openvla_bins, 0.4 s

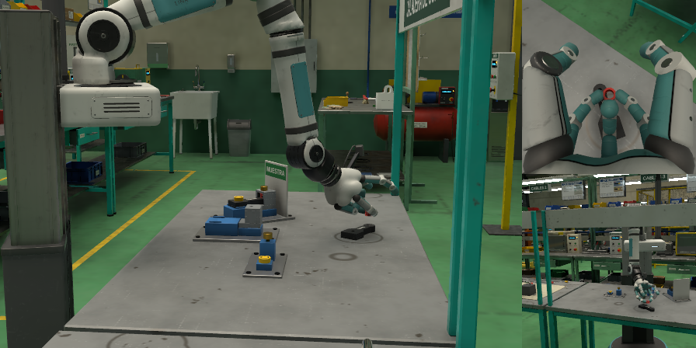R 267 87 1714, 66 53 53, -8 75 -65, 61, tips 0 -78 147, 74 -24 147, 11 13 146, 13 -17 93, -15 -6 146. Base. Camera 432, 0 -99 -16

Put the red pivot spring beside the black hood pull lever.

115 136 137 128 128 128 75 128 128 128 128 128 128 128 128 128 128 128 128 128 128 128 128 128 128
